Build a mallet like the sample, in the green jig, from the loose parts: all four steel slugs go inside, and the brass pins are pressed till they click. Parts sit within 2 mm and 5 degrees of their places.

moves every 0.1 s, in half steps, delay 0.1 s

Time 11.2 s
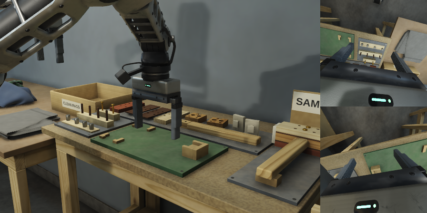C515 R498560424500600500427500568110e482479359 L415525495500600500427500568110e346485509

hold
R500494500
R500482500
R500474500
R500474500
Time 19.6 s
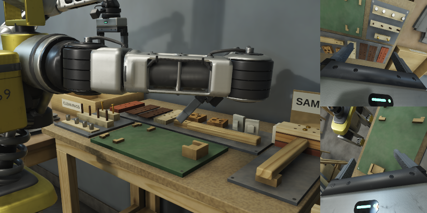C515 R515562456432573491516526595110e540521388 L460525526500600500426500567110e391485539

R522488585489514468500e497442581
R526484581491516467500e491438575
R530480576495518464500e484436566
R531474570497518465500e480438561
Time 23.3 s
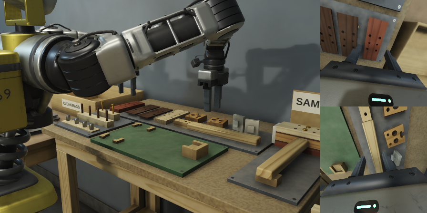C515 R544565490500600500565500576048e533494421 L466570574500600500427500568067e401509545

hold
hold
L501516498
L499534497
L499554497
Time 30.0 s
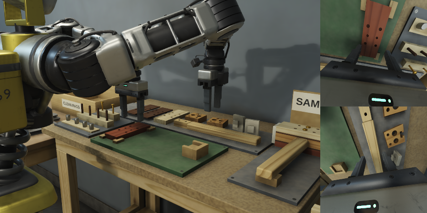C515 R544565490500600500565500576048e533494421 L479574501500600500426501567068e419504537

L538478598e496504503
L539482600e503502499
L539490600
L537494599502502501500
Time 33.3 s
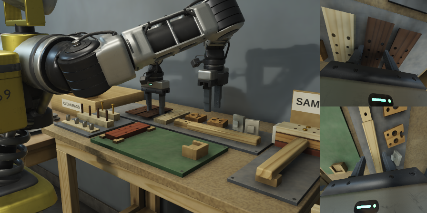C515 R544565490500600500565500576048e533494421 L497582547500600500426500567057e427516534

L469468421
L462476402
L462484402e475470510
L462490402
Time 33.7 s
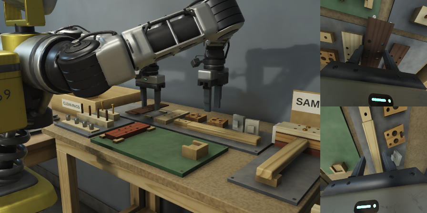C515 R544565490500600500565500576048e533494421 L491575533501600501426500567057e420510538

L462494402
L462500402
L463506405
L465512406497500501500
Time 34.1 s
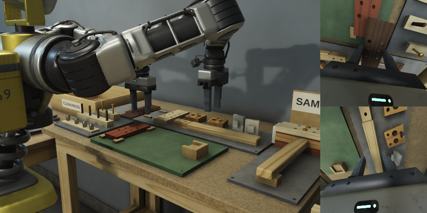C515 R544565490500600500565500576048e533494421 L483574513501600501426500567057e417505538

L466514409
L472514427e519494489
L480512449499500502500
L490506475
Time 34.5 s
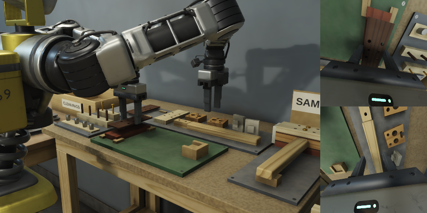C515 R544565490500600500565500576048e533494421 L476576494500600500426500567057e420505537

hold
hold
L502506501
L502514501500502500500
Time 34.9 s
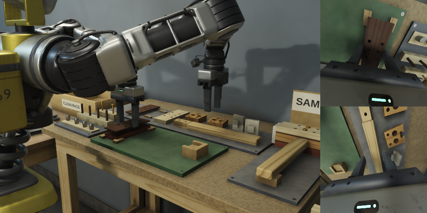C515 R544565490500600500565500576048e533494421 L475577491500600500426500567057e421504536

L500516500
L500512500
L500508500
L500506500
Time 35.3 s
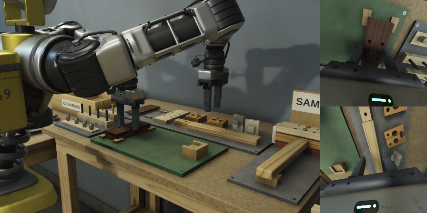C515 R544565490500600500565500576048e533494421 L475580491500600500426500568057e422506536

hold
hold
hold
L500500500500500500511
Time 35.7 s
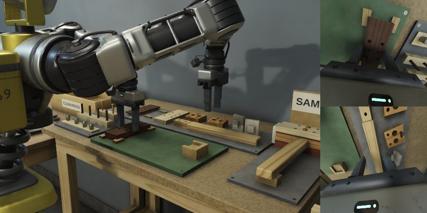C515 R544565490500600500565500576048e533494421 L475581491500600500426500568057e422506536

hold
hold
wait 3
R484508515 L498476504
R468518529 L490452511
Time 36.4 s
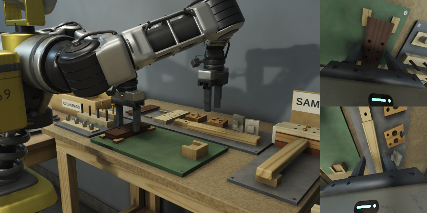C515 R544565490500600500565500576048e533494421 L475581491500600500426500568068e422506536

R464524534 L463438536
R468522529 L433442561
R481514517 L419460577
L418480581e382494530
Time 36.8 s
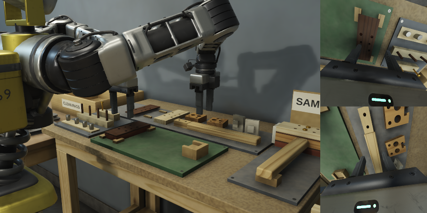C515 R537569496500600500565500576048e531496427 L468569498500600500426500568068e410501540

L418494581e381502521
L417498578e381510512
L416498580e381516503
R500500500 L415496581502498501500e382516493
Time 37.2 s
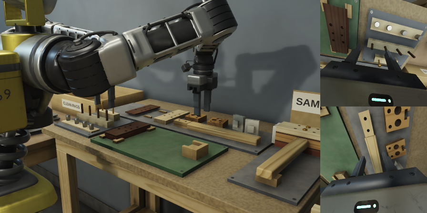C515 R536570497500600500565500576048e531496427 L450567515500600499426501568068e385501545

L418498581
L419502577
L435506562
L452506546
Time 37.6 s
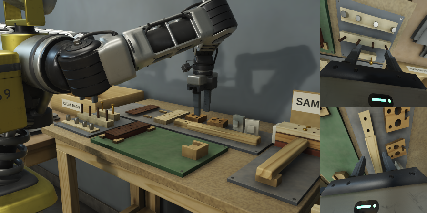C515 R536570497500600500565500576048e531496427 L433566532500600500426500567068e361506543

L475504524
L491502509
hold
hold
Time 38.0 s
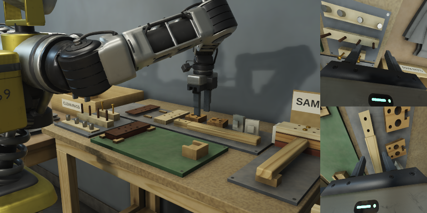C515 R536570497500600500565500576048e531496427 L426567539500600500426500567068e354509540

R500516500 L501500498500500500460
R501534498 L501500498500500500460
R501552498e503522508 L502500501500500500461
R501560498e501522512
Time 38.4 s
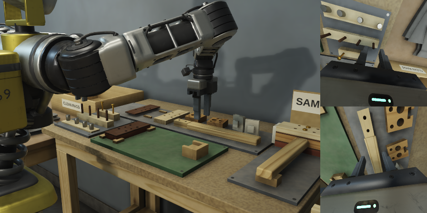C515 R536575497500600500565500576048e532498428 L426567539500600500426500567024e354509540

R500554500 L500500500
R500538500
R500520500
hold
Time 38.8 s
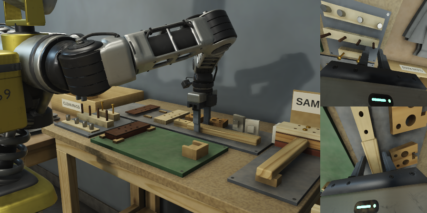C515 R536585497500600500565500576048e532503430 L426567539500600500426500567024e354509540

R500500500
hold
R500500500500500500460
R500500500500500500460
R500500500500500500463
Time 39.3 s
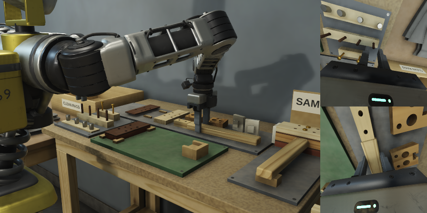C515 R537585497500600500565500576037e532503430 L426567539500600500426500567024e354509540

hold
R500496500
R495480497
R484462492
R451456481
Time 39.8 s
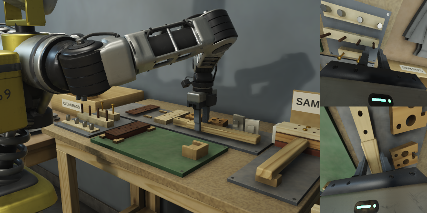C515 R536582496500600500565500576035e532502429 L426567539500600500426500567024e354509540

R422460469
R407468463498502499500e494456480
R404476459e489456486
R402484458500502500500e488462492
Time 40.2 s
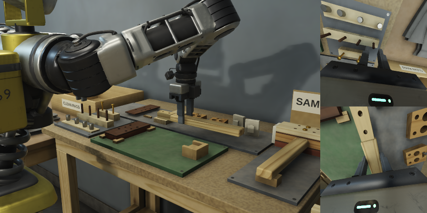C515 R519575490500600500566500575035e532494425 L426567539500600500426500567024e354509540

R402488460e487470498
R403492461499502502500e484472506
R407498463
R426500469
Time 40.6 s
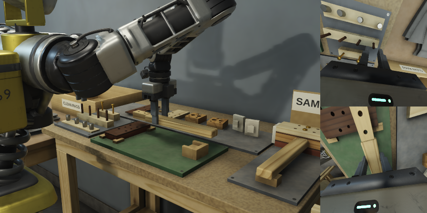C515 R499573482500600500567500574035e529487424 L426568539500600500426500567024e354509540

R449502478
R472502489
hold
hold
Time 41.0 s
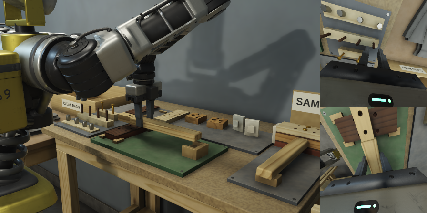C515 R489573478500600500567500574035e527484426 L426567539500600500426500567024e354509540

hold
R502506501e496496505
R503512499500502500500e493492506
R503512499e492494507
R503512499e494496508
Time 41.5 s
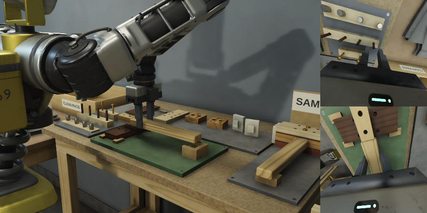C515 R489575478499600500567500574035e526484427 L426567539500600500426500567024e354509540

R500510500e494498508
R500510500e491496509
R500510500e492496507
R503508499e495496506
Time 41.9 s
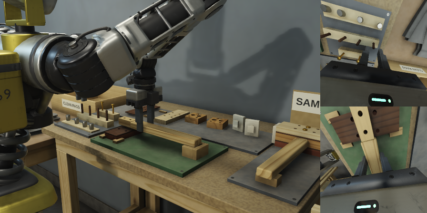C515 R490577478499600500568500574035e525483428 L426568539500600500426500567024e354509540

R504508497
R501506498
hold
hold
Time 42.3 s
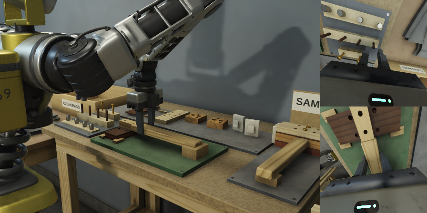C515 R490579478500600500568500574035e524483429 L426567539500600500426500567024e354509540

R500500500
hold
R500502500500500500513
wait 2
R500500500
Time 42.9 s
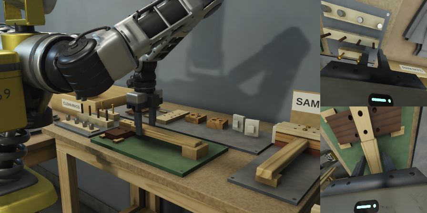C515 R490579478500600500568500574048e524483429 L426567539500600500426500567024e354509540

hold
hold
R502476501500500500521
R506452505500494500500
R528448531500468500500
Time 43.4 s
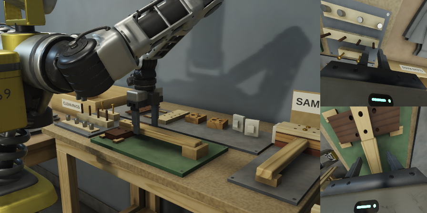C515 R490576478500600500567500574069e524482429 L426567539500600500426500567024e354509540

R552458558500442500500
R569470575500426500500e510528511
R574480577500420500500e507534523
R573488579500418500500e502540532
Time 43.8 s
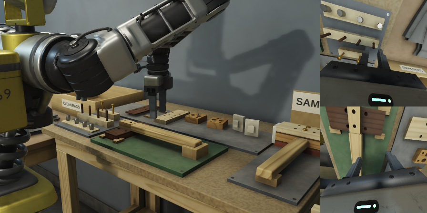C515 R502568490500600500531500595069e526484427 L426567539500600500426500567024e354509540

R575494580500416500500e498544541
R575500580501416498500e493550548
R573504579501418498500e483548554
R571510578501420498500e474552559
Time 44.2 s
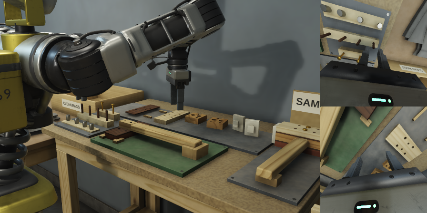C515 R518567506499600500471500596069e526494435 L426567539500600500426500567024e354509540

R569512575501424498500e465554565
R556516560501436498500e461548559
R542514546503452499500
R524508529503472499500
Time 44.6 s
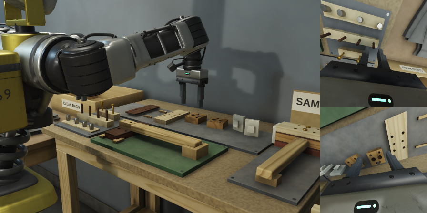C515 R530569519499600499432500573069e519505449 L426567539500600500426500567024e354509540

R510502511501488498500
hold
hold
R506514507
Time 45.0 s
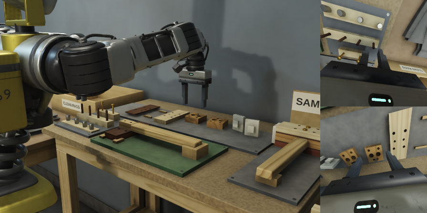C515 R533570522500600500423500564069e516509453 L426567539500600500426500567024e354509540

R511530514
R510550516
R508560511
R505554504
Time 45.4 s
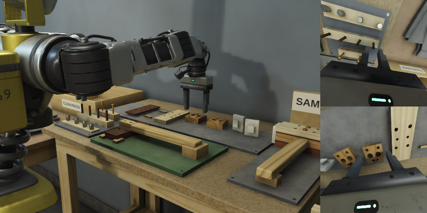C515 R535577525500600500423500564069e512514456 L426567539500600500426500567024e354509540

R502538501
R499520502
hold
R500500500
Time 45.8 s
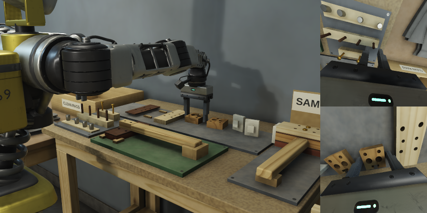C515 R535584525500600500423500564069e510520458 L426567539500600500426500567024e354509540

hold
hold
hold
R498500499500502500500
hold
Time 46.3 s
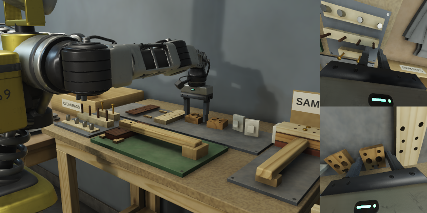C515 R535584525500600500423500564069e510520458 L426567539500600500426500567024e354509540

hold
hold
R500500500500500500460
R500500500500500500460
R500500500500500500460
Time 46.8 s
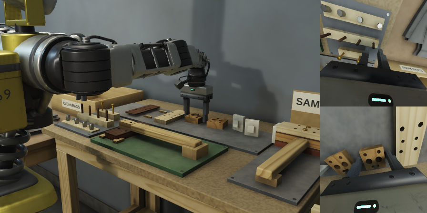C515 R535584525500600500424500565069e511519458 L426567539500600500426500567024e354509540

R500500500500500500490
R500488500500500500490
R498468499500500500490
R486458493
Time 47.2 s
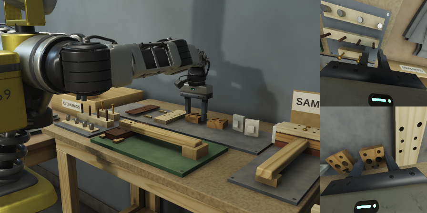C515 R535583525500600500424500565057e511519458 L426567539500600500426500567024e354509540

R462462482e539448463
R444468473e539442459
R430472465500502500500
R420472460
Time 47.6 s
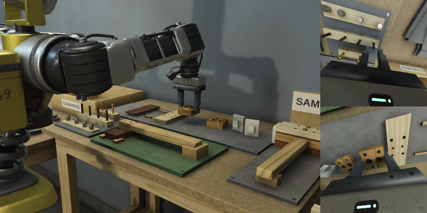C515 R526575521500600500424500565057e518509451 L426567539500600500426500567024e354509540

R412474456499502502500
R409478455e510458474
R409484455e504464482
R408490456499502502500e499470488
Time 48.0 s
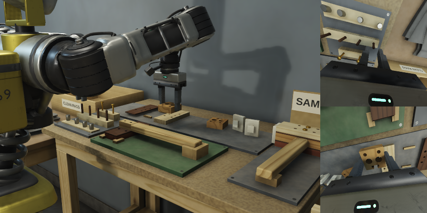C515 R508570512500600500425500566057e522499444 L426567539500600500426500567024e354509540

R408494456e494472495
R408500456
R421502461498502499500
R442504473
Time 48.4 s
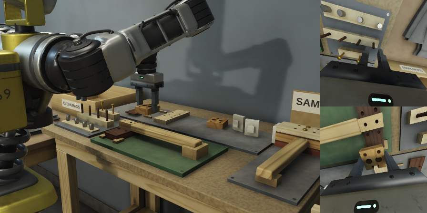C515 R488569503500600500425500567057e521493442 L426567539500600500426500567024e354509540

R467502485499500502500
R486502493
hold
hold
